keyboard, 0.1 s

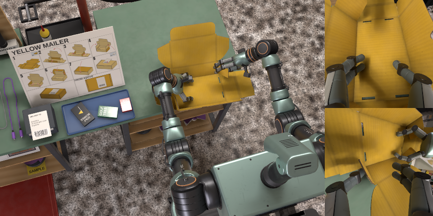R 324 1668 778, -64 77 -7, -74 -64 -21, 61, tips 0 -40 145, 12 38 147, -12 38 146. L 183 1721 704, 58 80 11, 7 8 -99, 63, tips 0 41 146, 12 -39 147, -12 -40 146. Base. Camera 2583, 3 94 34, 100 -4 0

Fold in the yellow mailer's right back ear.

R> a11 r1 s5 x2 L> x3
